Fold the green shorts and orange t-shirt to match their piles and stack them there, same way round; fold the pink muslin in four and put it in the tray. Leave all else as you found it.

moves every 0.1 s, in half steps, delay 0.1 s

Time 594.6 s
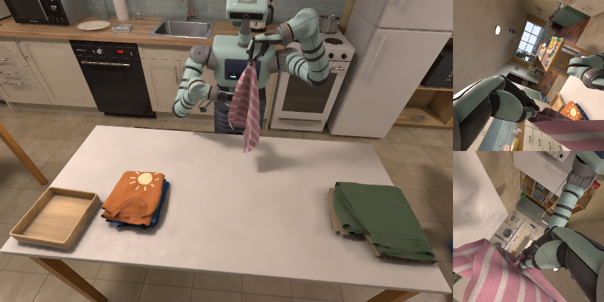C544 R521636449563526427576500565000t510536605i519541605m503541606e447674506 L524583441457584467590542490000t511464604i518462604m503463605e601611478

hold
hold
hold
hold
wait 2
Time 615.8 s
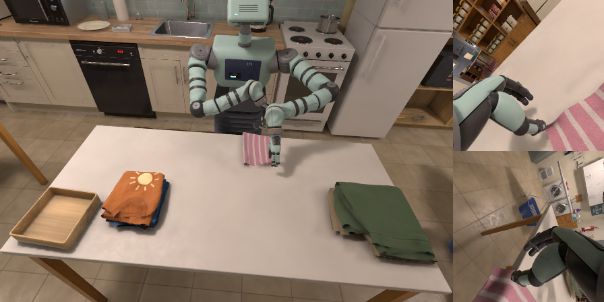C544 R562686492497594466600500491040t513513605i518566605m503566605e471667497 L556686426500600496488504599040t513487605i518434606m504434606e620633483

R498496502
hold
hold
B495502501
B484505503
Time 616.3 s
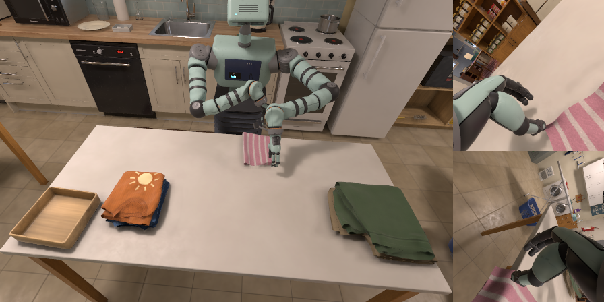C544 R562686492497594466600500491040t513513605i518566605m503566605e472667498 L556686426501600497488503599040t513487605i518434606m504434606e621633484

B471510505
B459514507
B450516508
B445518509
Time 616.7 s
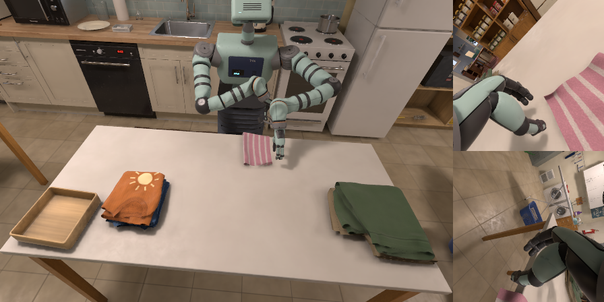C544 R571686510498594466600500493040t513513605i518566605m503566605e481667513 L566686444500600496486504599040t513487605i518434606m504434606e630633502

B445518509
B449517508
B457514507
B468511505
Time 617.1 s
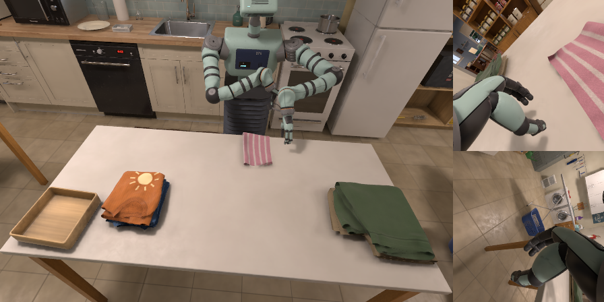C544 R582686533498594465600500496040t513513605i518566605m503566605e491667533 L579685466500600496484504599040t513487605i518434606m504434606e640633526

B482506503
hold
hold
hold
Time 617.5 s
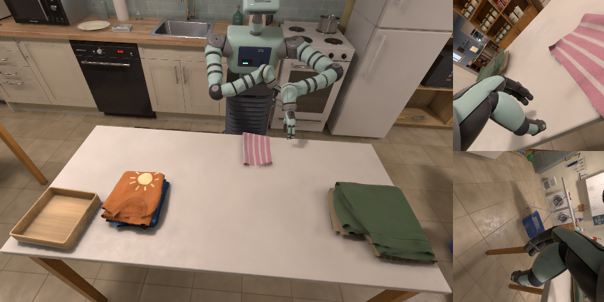C544 R583686536499594466600500496040t513513605i518566605m503566605e493667538 L581686470501600497483504598040t513487605i518434606m504434606e642633531

hold
hold
hold
hold
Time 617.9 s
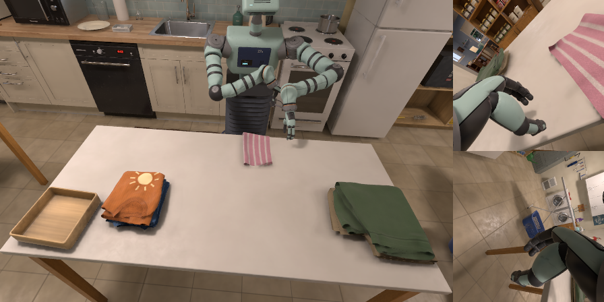C544 R584686537499594465600500496040t513513605i518566605m503566605e493667537 L581686471501600496483504598040t513487605i518434606m504434606e643633531

hold
hold
hold
R488494501498504496500t500495500i500505500m500504500 L497492510496504500500t500504500i500496500m500496500
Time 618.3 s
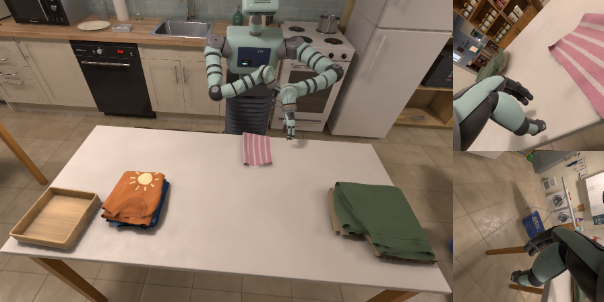C544 R583686537499594466600500496040t513513605i518566605m503566605e493667537 L581686470501600496483504598040t513487605i518434606m504434606e642633531

R474492496497508492500t500490500i500510500m500510500 L497488516494506500500t500510500i500491500m500490500
R458490491497512488500t500488500i500511500m500511500 L495482520490510499500t500512500i500489500m500489500
R447490487495514484500 L493480524486514499500
R441490482493518480500 L490480529484516499500
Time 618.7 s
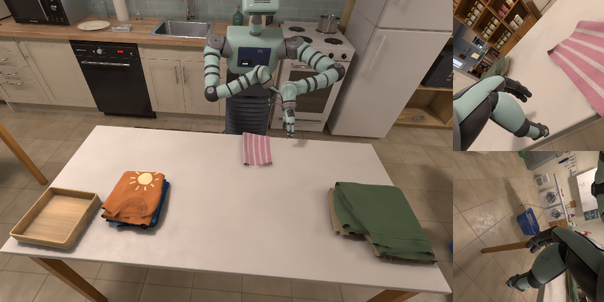C544 R575684534504593463599491488061t512503605i518576605m503576605e483671540 L580683474500599489491511599061t513497605i518424606m503424606e646633533

R439492482493520478500 L490480533484518501500
R439494482493520478500 L490484535482520501500
R441494480491520477500 L490486533482518499500
R445496481491522477500 L488490533482518499500
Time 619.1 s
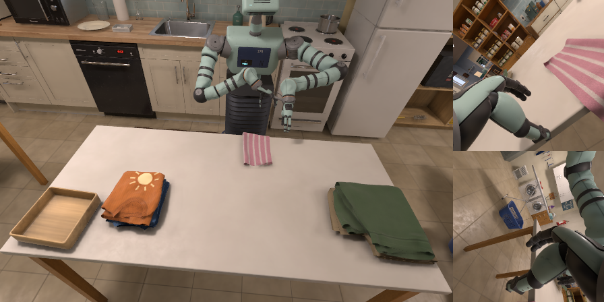C544 R563683530514589457593473475064t513501605i518577605m503577605e467678549 L578680480498597475504525597064t513499605i518423606m503423606e651633537

R447496481493522478500 L486492533482518501500
R449498481493520480500 L488496533482516501500
R453500481491520477500 L488498533482514503500
R455504481491522477500 L486502535480512505500
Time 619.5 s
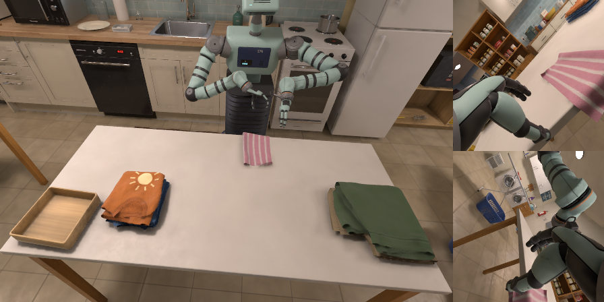C544 R552683525522584450582456462064t513501605i518577605m503577605e455683561 L575679487493592462516538591064t513499605i518423606m503423606e655637540

R457506483493522478500 L482506535480510505500
R459508481493522478500 L480508535480510505500e502530508
R461510482491520477500 L480508535478510507500e501532510
R461512482491520477500 L482510535478510507500e499536512
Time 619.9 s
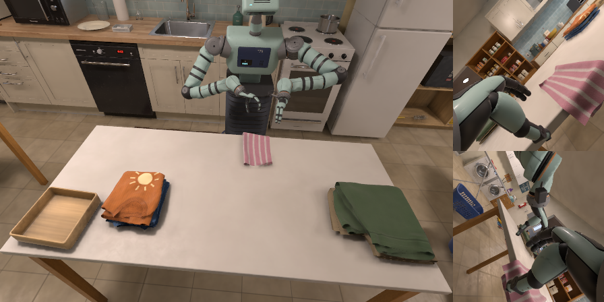C544 R543685520527577442566441453064t513501605i518577605m503577605e448688576 L571681494486585449521553582064t513499605i518423606m503423606e656643543

R463512480491522477500 L480514535480510505500
R467512478491522477500 L480516533480510505500
R469514478491522477500 L482516531478510507500
R471518478491522477500 L482522529477510509500
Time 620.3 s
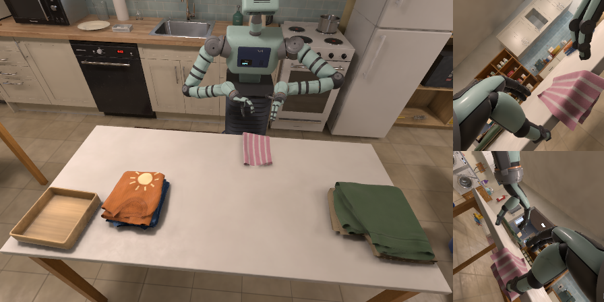C544 R535688515530568433546428448064t513501605i518577605m503577605e449694591 L567684500479575437524567571064t513499605i518423606m503423606e655652546

R475520476493520478500 L482530527475508508500
R479520477493518480500 L485534523477506509500e489542513
R481520479493518482500 L487534521479506509500e487536509
R485518485495514486500 L489528517484506507500
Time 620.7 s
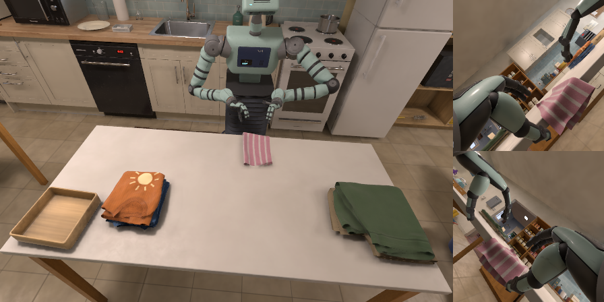C544 R530692509530560426527420446064t513501605i518577605m503577605e459700604 L563691505471562427523579557064t513499605i518423606m503423606e653662549

R491512489497510490500 L493522512490504503500
R494504494 L496510506494502502500
hold
hold
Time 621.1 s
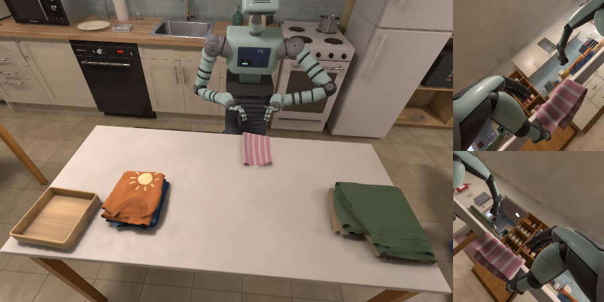C544 R529694507530558424521418446064t513501605i518577605m503577605e463702608 L562694507468557424522582552064t513499605i518423606m503423606e652665550

hold
R500500494490502497500t500498500i500503500m500503500 L494502494492502503500t500502500i500497500m500497500
R499502488482504493500t500497500 L491508487484502507500t500503500i500496500m500496500
R499502486480502493500t500496500i500505500m500505500 L489510483481502509500t500504500i500496500m500495500
R501504484480502493500i500503500m500503500 L489508483481502509500t500503500i500497500
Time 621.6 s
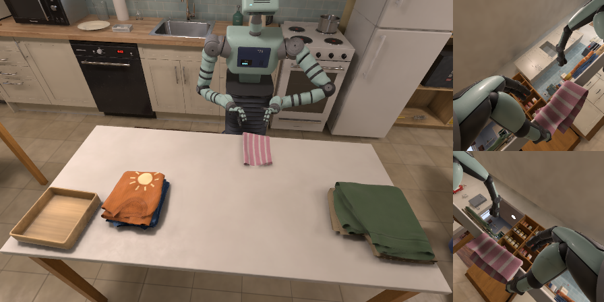C544 R529695505530550419517413453069t513498605i518580605m503580605e475704614 L560696504465550420520587546069t512501605i518419606m503420606e649668550

R501506484480502493500t500496500i500504500m500504500 L489508483481502509500t500504500i500496500m500496500
R499506488482502495500m500503500 L489508483482502507500
R498502494488502495500e546496501 L493504490
Re487502491 L496500498498500502500
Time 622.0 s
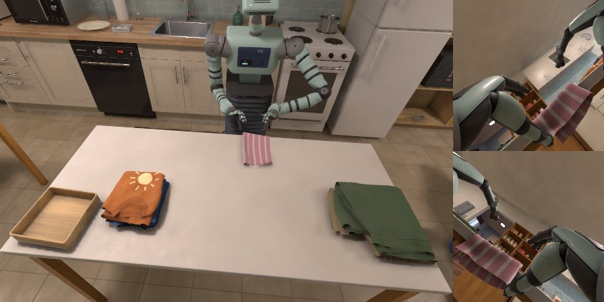C544 R529696501531537413513407465078t512494605i518585605m503584605e495704618 L558697500461537415515593533078t512506605i518415605m503416606e645672550

Re467504488 L498496502
Re469504488
Re473502490
hold
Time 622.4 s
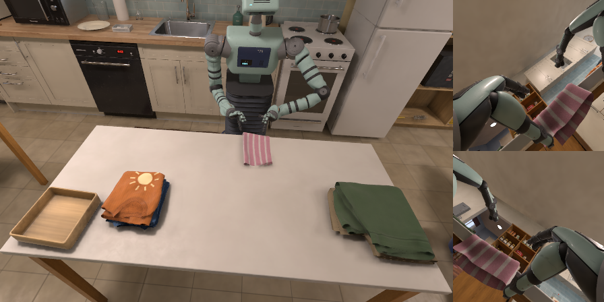C544 R529696501531536412512407466078t512494605i518585605m503585605e488705616 L558697500461536415515593533078t512506605i518415606m503415606e645672550

Re479502491
hold
Re477500489
hold
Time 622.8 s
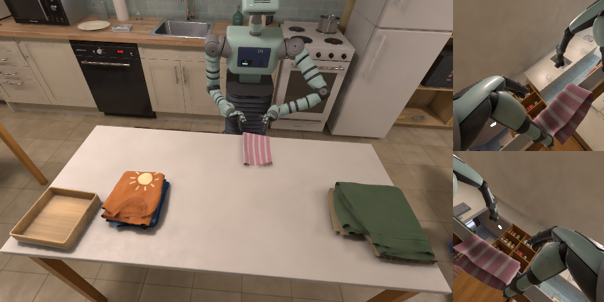C544 R529696501531536412512407466078t512494605i518585605m503585605e484705615 L558697500461536415515593533078t512506605i518415606m503415606e645672550

R500498502e475500488
Re471500484
R500498498496500500500t500498500i500502500m500503500 L498498500496500500500t500502499i500498499m500497499
R498502492490500497500e468498470 L493504492490500503500
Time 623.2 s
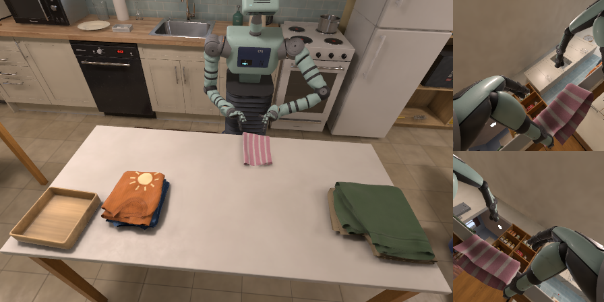C544 R529696501531536412512407466078t512494605i518585605m503585605e479705612 L558697500461536415515593533078t512506605i518415606m503415606e645672550

R499506488484500495500t500497499i500503499m500504500 L489508485484502507500t500504499i500496499m500496500
R497504484480502493500t500497499i500502499 L487508481481502509500m500497500e468518494
R499506480482502493500i500502499 L487510479483502509500e466516492
R506510474490500497500 L490514473
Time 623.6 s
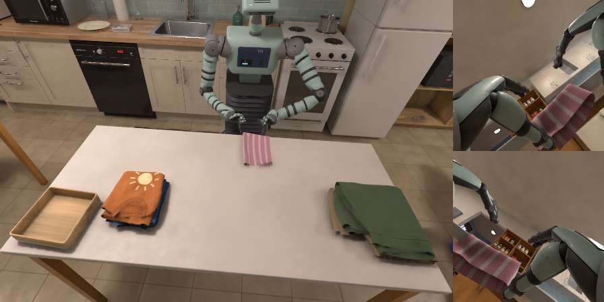C544 R529697498531524408508403478081t512491604i518588604m503589606e473704603 L555699496459523412510597521081t512510603i518413605m503411605e639676549

R510514469 L492516465
R510514465 L490516463
R510512467 L490514465
R508504470 L492506469
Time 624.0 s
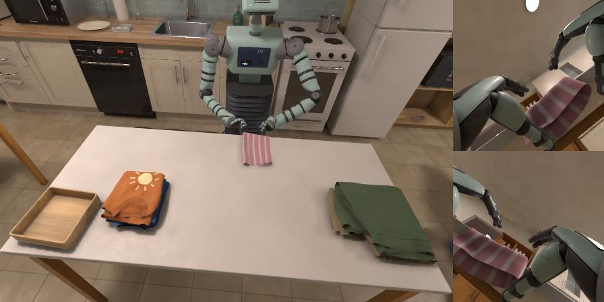C544 R531701490532521407507402481081t512489603i518589604m503589606e475704594 L553703488458521412509598519081t512510603i518412605m503410605e633678547

R506498474 L494498474
R505496476 L494496476
R505496476 L492496475
R505498476 L492496475
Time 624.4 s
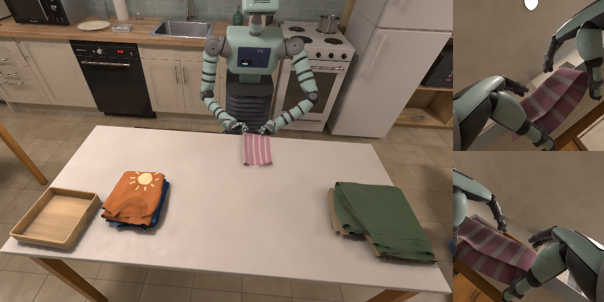C544 R532701484532521408507402480081t512489603i518589604m503589606e477703588 L551704482458521412509598519081t512510603i518412605m503410605e630677545

R505498476 L494498476e479494487
R505496476 L494498476e479494487
R505496480 L493496480e483496489
R503496490 L497496490
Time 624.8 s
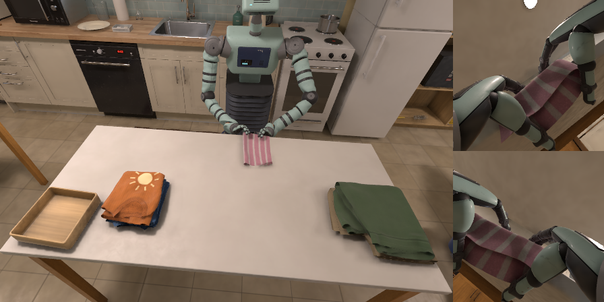C544 R533701478532521407507402480081t512489603i518589604m503589606e478702583 L550704476458521412509598519081t512510603i518412605m503410605e626676543

hold
hold
hold
L500496502
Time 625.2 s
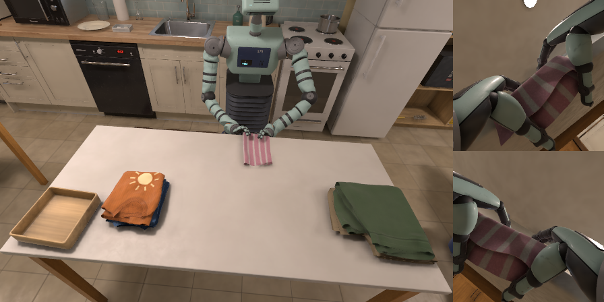C544 R534701477532521408507402480081t512489603i518589604m503589606e478702583 L550704475458521412509598519081t512510603i518412605m503410605e626676542

hold
R502498502
L500496502498500500500
hold
hold
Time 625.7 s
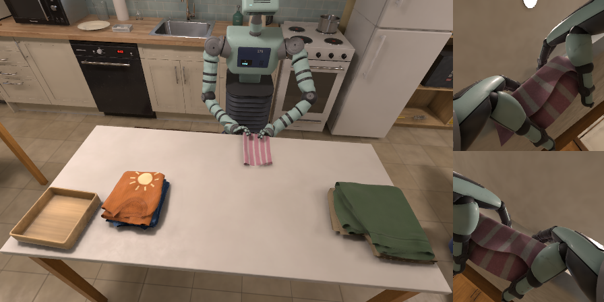C544 R534701477532521408507402480081t512489603i518589604m503589606e479702583 L550704475458520411509598518081t512510603i518412605m503410605e626676542

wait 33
R500496504t500502501i500499501m500499500 L500496506t500499500i500501500m500501500
R500494508t500503501i500497501m500497500 L499494510t500494502i500505502m500503501
R499494510 L499494510t500499500i500501500m500502500
R499496512i500497501 L501494510t500492502i500501500m500502500
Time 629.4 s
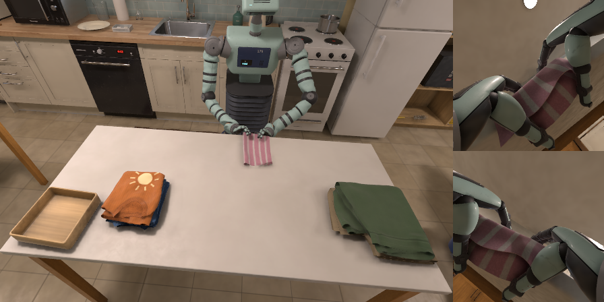C544 R534701478532521408507402480081t512491604i518586605m503587605e478702584 L550704476458520411509598518080t512507604i518416606m503412606e626676543

R499494510t500503501i500496501 L501494510t500486502i500505501m500503500
R499494510t500511502i499491501m500497500 L499494512t500497500i500502500m500504500
R499494512t500504501i500497500m500496500 L499494514t500498500i500502500m500501500
R501494514t500510502i500496501 L501492516t500492500i500507500m500504500
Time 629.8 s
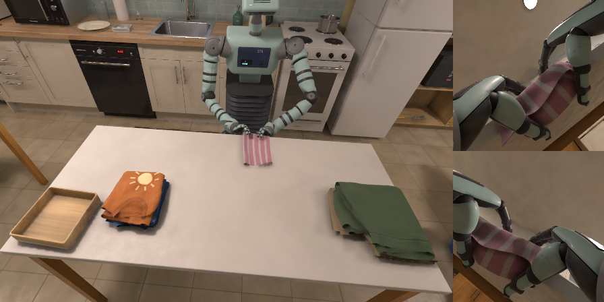C544 R534700480532521408507402480070t512499606i517579606m503584605e478702586 L550703478458521411509598519070t512500605i518419606m503416605e628677543

R501494516t500498499i500501499m500499500 L501492516t500501499i500501499m500504500
R499494516t500500499i500498499m500495500 L501492516t500497500i500502500m500502500
R499494514i500499499 L501494518t501486499i500508500m500507500
R499496514t500501499i500497500 L501494518t500499500i500503500m500504500
